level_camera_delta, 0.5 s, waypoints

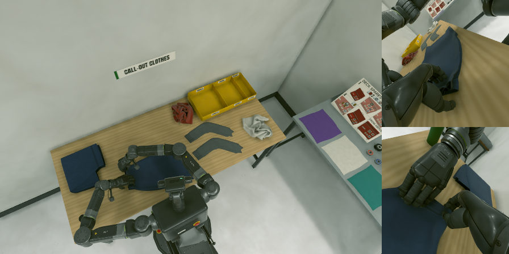R -396 1685 536, 7 100 4, -89 8 -46, 0, tips 16 51 119, 20 60 126, 4 55 125, -13 51 122, -28 53 109. L -377 1712 425, 14 99 7, -88 16 -45, 62, tips 15 -8 124, 21 -85 125, 4 -85 125, -12 -86 122, -28 -88 109. Base. Camera 1736, 3 88 47, 100 -4 0

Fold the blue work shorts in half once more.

R500500500t504523486i499476489m501491495r500500500l500500500 L501511501500500500500t500500500i500500500m500500500r500500500l500500500
